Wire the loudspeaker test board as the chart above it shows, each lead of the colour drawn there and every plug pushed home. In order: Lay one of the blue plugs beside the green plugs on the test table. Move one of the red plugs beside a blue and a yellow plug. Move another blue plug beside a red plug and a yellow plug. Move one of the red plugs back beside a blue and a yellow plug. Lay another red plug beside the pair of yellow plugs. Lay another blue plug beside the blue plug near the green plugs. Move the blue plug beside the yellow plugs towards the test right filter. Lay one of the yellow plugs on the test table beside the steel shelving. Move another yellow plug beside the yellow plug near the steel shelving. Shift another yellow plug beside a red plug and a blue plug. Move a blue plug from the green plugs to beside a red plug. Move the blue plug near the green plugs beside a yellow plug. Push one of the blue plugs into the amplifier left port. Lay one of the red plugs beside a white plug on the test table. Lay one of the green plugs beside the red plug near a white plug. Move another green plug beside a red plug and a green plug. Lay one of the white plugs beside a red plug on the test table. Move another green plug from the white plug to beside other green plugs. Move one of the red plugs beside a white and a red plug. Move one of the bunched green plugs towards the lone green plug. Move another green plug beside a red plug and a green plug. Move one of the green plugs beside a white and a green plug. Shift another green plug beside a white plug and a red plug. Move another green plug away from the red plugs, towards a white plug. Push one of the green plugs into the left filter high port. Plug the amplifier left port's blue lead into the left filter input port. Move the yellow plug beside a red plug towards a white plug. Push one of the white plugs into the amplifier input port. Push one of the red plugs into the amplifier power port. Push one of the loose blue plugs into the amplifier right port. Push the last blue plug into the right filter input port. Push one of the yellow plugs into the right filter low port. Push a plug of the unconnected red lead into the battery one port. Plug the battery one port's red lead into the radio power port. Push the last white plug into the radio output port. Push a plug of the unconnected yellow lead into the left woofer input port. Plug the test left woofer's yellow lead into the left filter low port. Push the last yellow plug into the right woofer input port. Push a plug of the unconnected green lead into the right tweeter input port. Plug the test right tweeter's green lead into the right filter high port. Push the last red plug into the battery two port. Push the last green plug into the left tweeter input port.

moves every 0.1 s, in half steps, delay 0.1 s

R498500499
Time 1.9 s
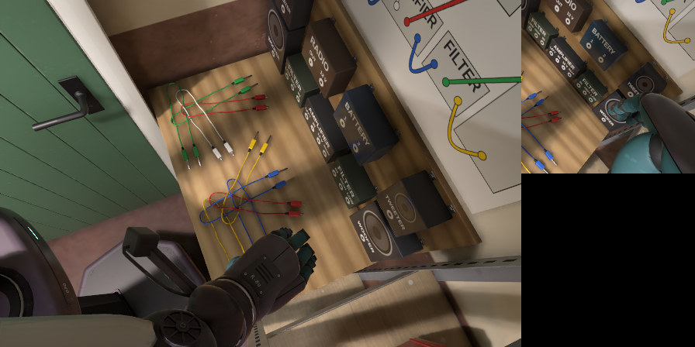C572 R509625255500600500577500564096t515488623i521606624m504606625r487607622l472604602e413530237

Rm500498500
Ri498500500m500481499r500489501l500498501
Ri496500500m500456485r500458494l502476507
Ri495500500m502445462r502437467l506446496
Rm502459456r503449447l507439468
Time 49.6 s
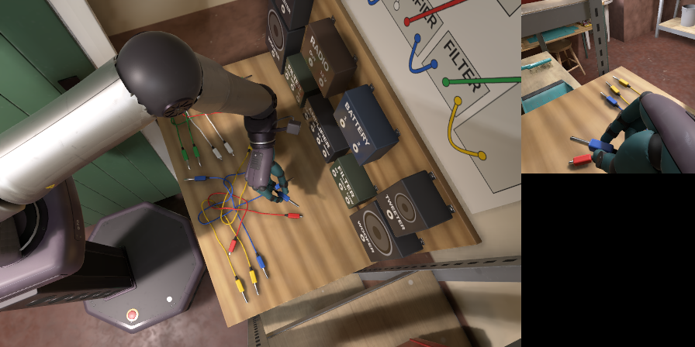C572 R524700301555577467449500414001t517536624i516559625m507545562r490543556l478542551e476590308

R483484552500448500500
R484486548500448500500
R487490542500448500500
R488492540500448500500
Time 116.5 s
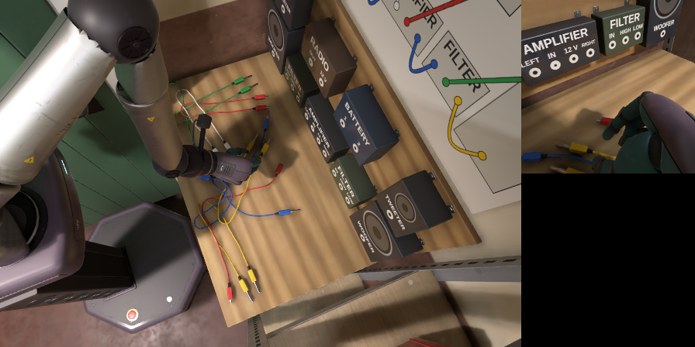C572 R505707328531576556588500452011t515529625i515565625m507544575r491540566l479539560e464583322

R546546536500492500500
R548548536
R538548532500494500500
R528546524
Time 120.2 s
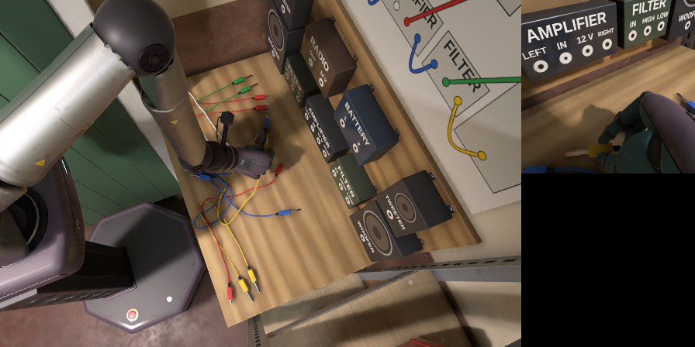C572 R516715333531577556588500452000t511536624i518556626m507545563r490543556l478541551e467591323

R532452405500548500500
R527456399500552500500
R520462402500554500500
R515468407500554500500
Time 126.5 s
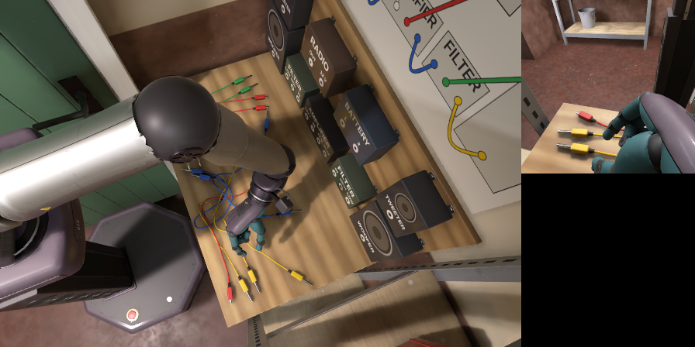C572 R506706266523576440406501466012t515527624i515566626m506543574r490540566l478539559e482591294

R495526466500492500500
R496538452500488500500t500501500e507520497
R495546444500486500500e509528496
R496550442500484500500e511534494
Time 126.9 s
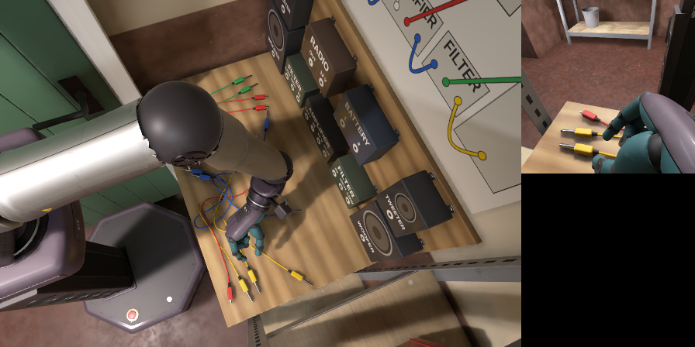C572 R505710262524576440407501463010t515529624i515565626m506543574r490540566l478539559e483593293

R498550453e511538494
R499546463502492500500e512538492
R501540478
R500532488
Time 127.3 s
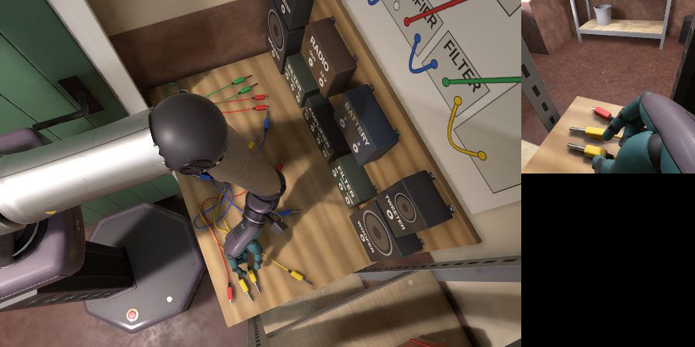C572 R505718255528576442410500457010t515529625i515565626m506543574r490540566l478539559e485598292

R499524494500498500500
R500516498
hold
R498504500
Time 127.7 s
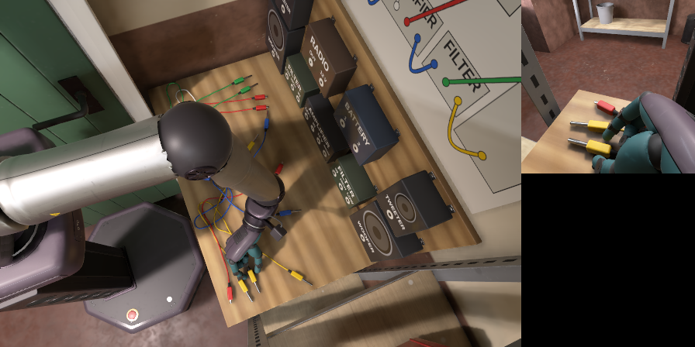C572 R506722253529577442410500456010t515529625i515565626m506543574r490540566l478539559e486602292

Ri500499500
Rt500505500i501493500
hold
Rt500505500i501492500
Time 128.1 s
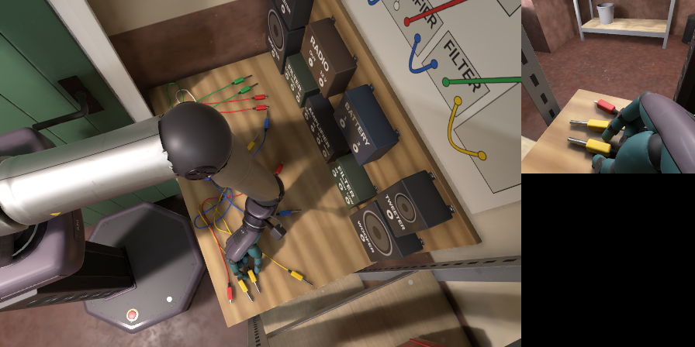C572 R506722253529576442410500456007t516531625i516563626m506543574r490540566l478539559e486603292

Rt499505500i500492500
Rt499501499i500496499
Rt500509497i501490496m500500499
Rt501517494i503483492m500500497r500500497l501501498
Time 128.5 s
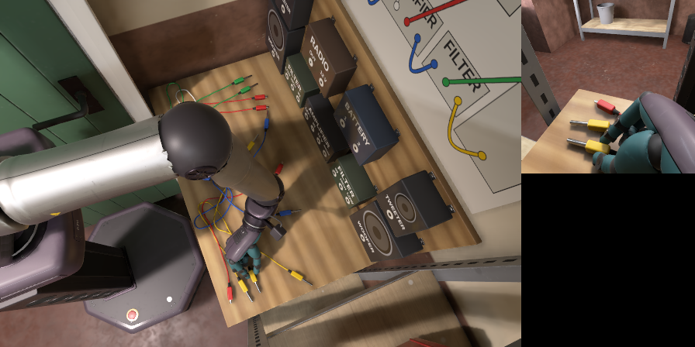C572 R506722253529576442410500456002t516533625i516557627m506543574r490540566l478539559e486603292

Rt502523491i504479489
R500500500m500500497r500500497l501501497
R498494498t502522492i504479491m500500497r500500497
R498486500t501515495i501484494m500500497r500500497l500500498
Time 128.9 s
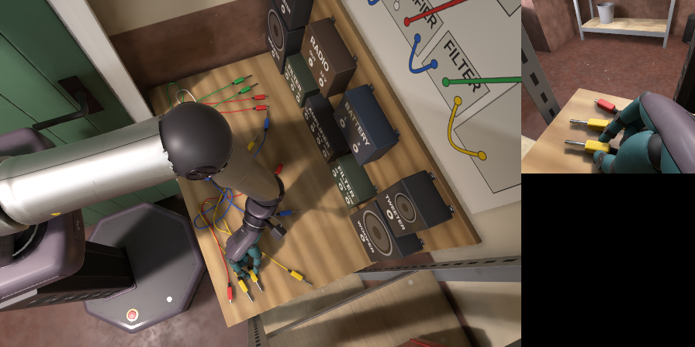C572 R506723253529577442410500455000t516535624i518557626m506543570r490540562l479540556e486603292

R496474499t501509498i501489497m500500497r500500497l500500498
R498468502m500500497r500500497l500500498
R497466504m500500497l500501498
R497474504t501511497i501489496m500500497r500501498l500501498
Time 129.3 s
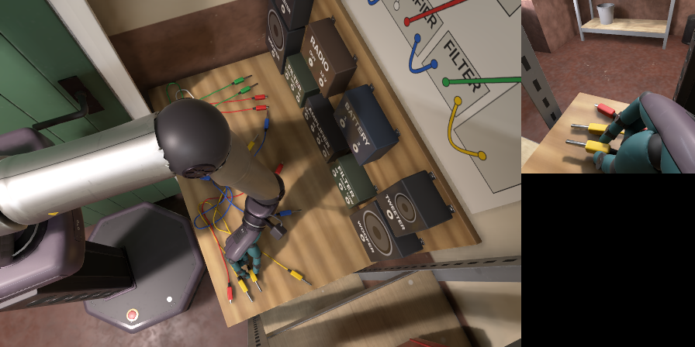C572 R506719253529577443410500455001t516534625i517557626m506543566r490540559l479540554e485600292

hold
R498492502m500501498r500501498l500501498
hold
hold
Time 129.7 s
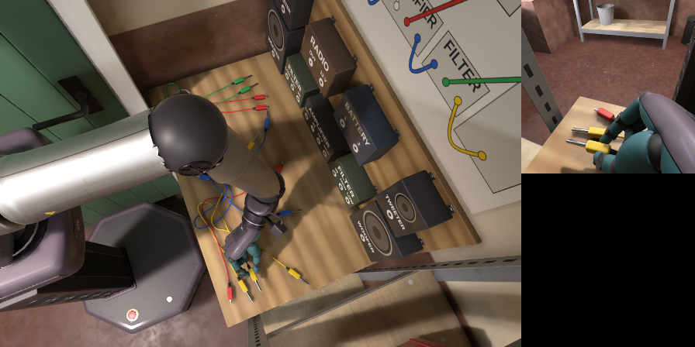C572 R505717254529577443410500456002t516534625i516557626m506544564r491541557l478541552e485597292

Rm500501499r499502499
hold
R500496502500498500500
R502494509500492500500
R508488520500482500500
R514484533500470500500
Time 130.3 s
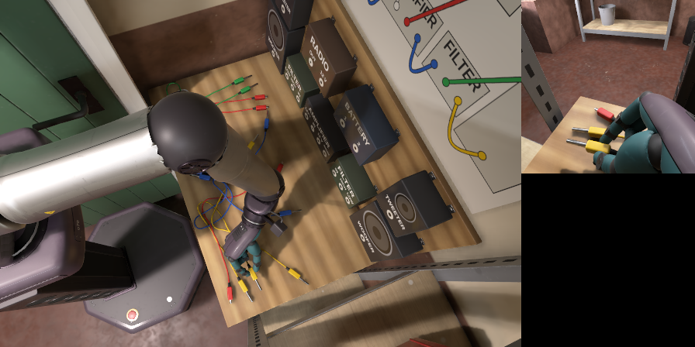C572 R506716255530577443411500454002t516534625i516557626m506545563r490543556l478542551e484597292

R519482545500460500500
R520484549500452500500
R523490548500450500500
R524498544500448500500e474490558
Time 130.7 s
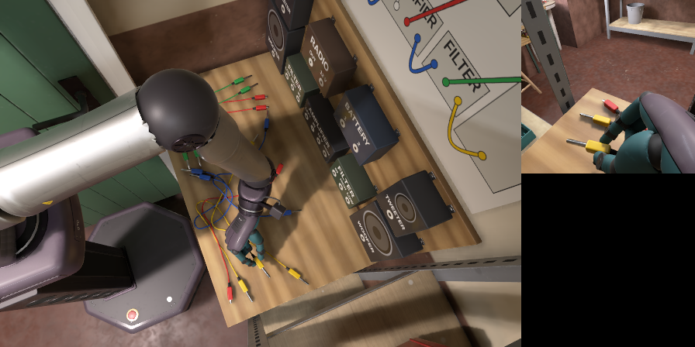C572 R509714262541577451423500436002t516534625i516557626m506545563r490543556l478542551e482594298

R528504541500448498500
R534510536500446500500
R536518532500448500500
R537526526500452500500
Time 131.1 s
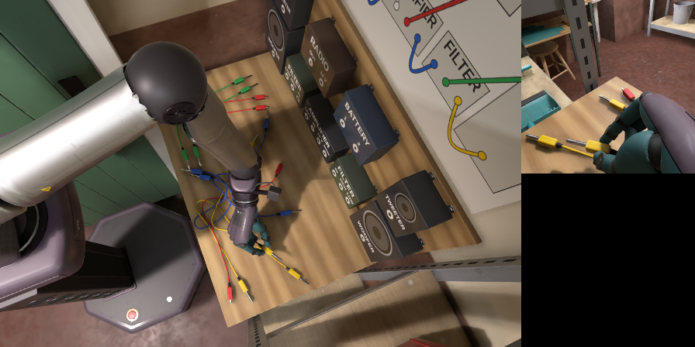C572 R514715269553577464444500417002t516534625i516557626m506545563r490543556l478542551e478593307

R537532520500460500500t502512496i502488496
R532536511500470500500t502515495i502486495
R528532502500480500500t503517495i503484494
R521524498t502511497i502489496
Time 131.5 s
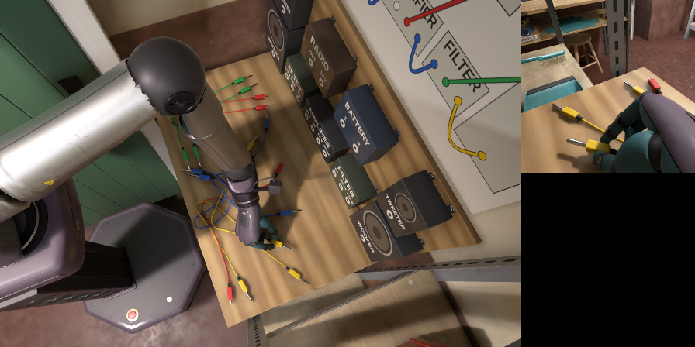C572 R520720272559577476462500407002t516534624i516557626m506545563r490543556l478542551e477597312

R513516497t501505498i501495498
Rt499500500i499500500
Rt499498500i499502500
Rt500496500i499504500
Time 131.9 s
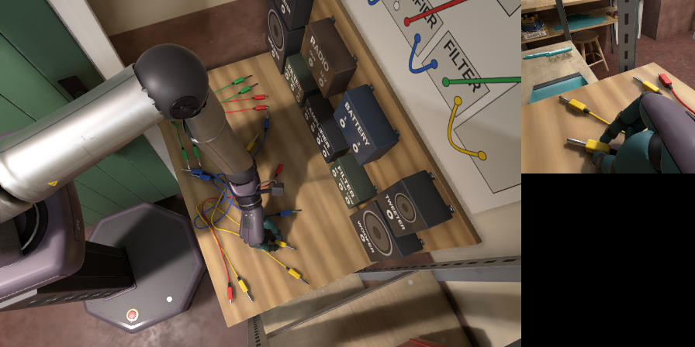C572 R523722272560577478465500406004t516533625i516559626m506545563r490543556l478542551e477600312

Rt500491500i499510499m500500502r500499502l500499501
Rt500491500i499508499m500498506r500497503l501497503
Rt499497500i499505500m500499505r500498506l500499504
Rm500499507r500499504l500499503
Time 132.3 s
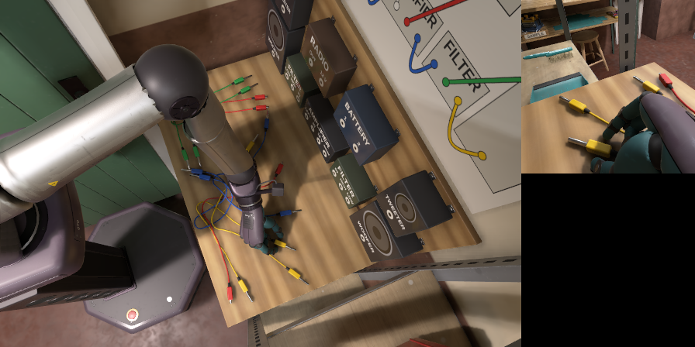C572 R523722272560577478465500406016t516525625i515567625m506544566r490540558l478540553e477600312

R498494498i500499500m500500505r500500503l500500502
R498488498t500502500m500500505r500500502l500500503
R496470499r500500502
R492448500m500500502r500500502l500500503
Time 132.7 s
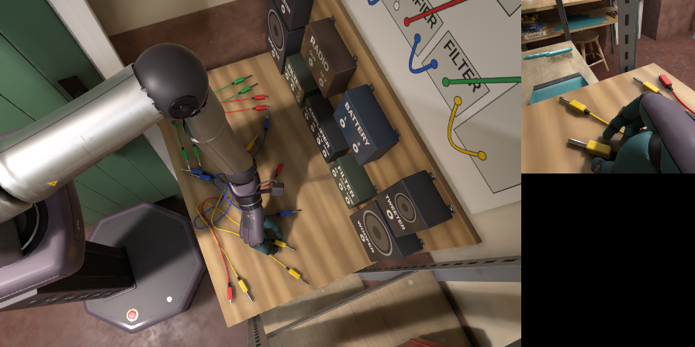C572 R523722272560577478465500406013t515527625i515567626m507544573r490540562l478540557e477600312

R487436503r500500502l501500502
R485436505r500500502
R487450503r500500502l501500501
hold
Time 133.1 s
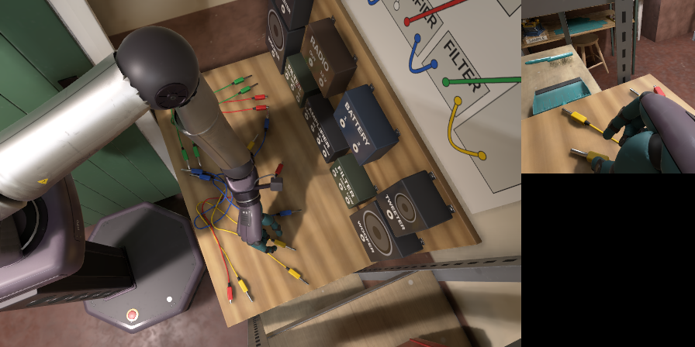C572 R521713273560577478465500406013t515527625i515567626m507543574r490540565l479540559e475591311

hold
R496496499
hold
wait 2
R496498501500496500500i500499500
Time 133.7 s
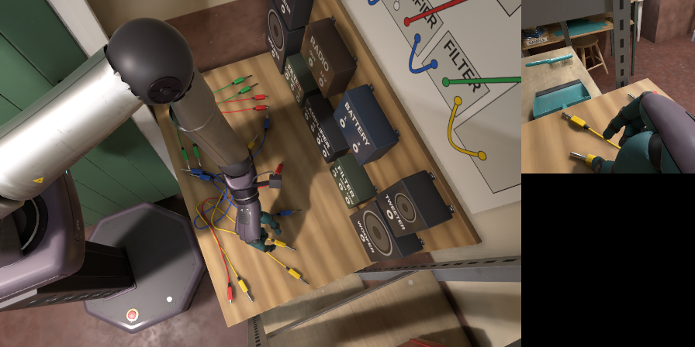C572 R520710273560577478465500406013t515527625i515567626m507543574r490540566l479540560e474588311

R491496506500492502500
R483492515495484503500
R477488524493474507500e474490536
R467484530490466508500
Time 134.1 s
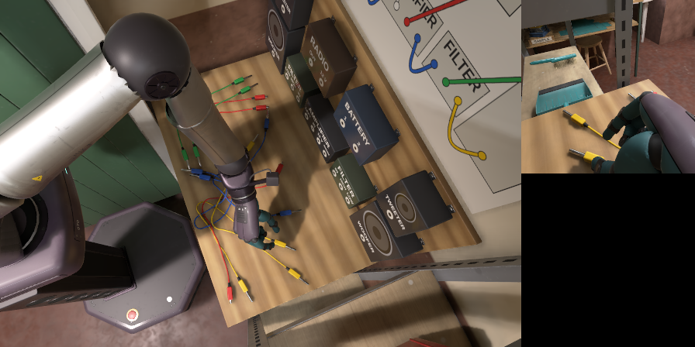C572 R519709274560577480470498405012t515527625i515566626m507543574r490540566l479540560e473587312

R462482537488458508500
R459482541488456508500
R458484544490452508500
R462484547490452508500
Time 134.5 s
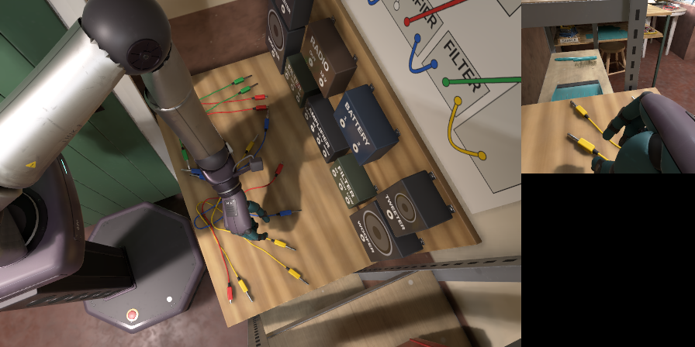C572 R514707280560579487489492401012t515527625i515566626m507543574r490540566l479540560e467585319

R463488550492452509500
R467492552494452507500
R470496555497450505500
R472496557499450504500
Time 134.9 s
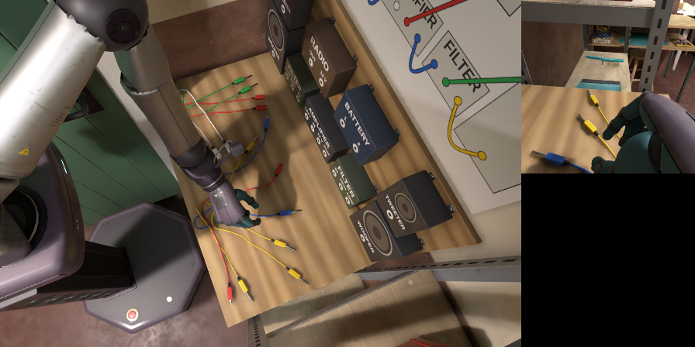C572 R508705289558581500518488402012t515527625i515566626m507543574r490540566l479540560e460583326

R471498559501450504500
R471498561503450505500
R473498564504450503500
R473500564505450503500
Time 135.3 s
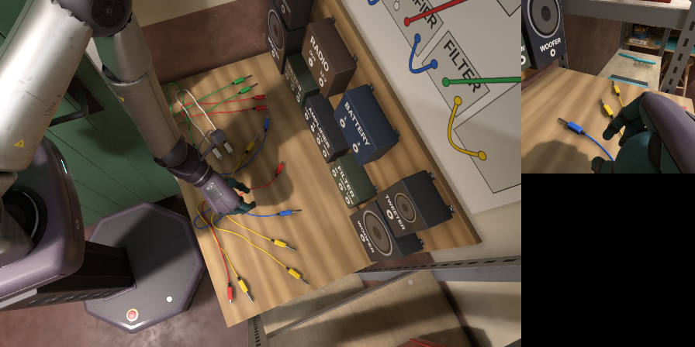C572 R504705299554583516544489411012t515527625i515566626m507543574r490540566l479540560e455582331

R472500566507450504500
R474500568510452502500
R475502570512452502500
R479504573514452501500e504506499
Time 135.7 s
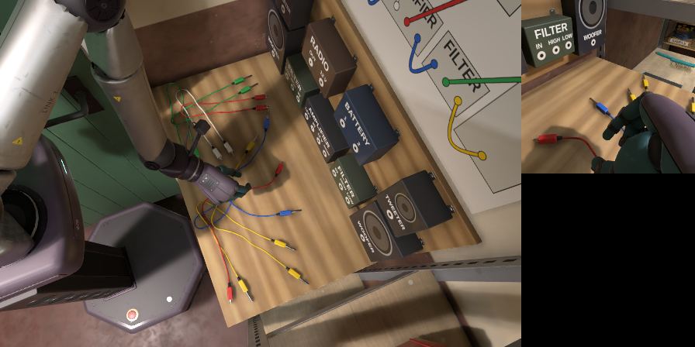C572 R499705311547582532566492425012t515527625i515566626m507543574r490540566l479540560e453581332

R481504572516452501500e509510496
R486504569516456499500
R487504561516462499500
R490504549512470500500
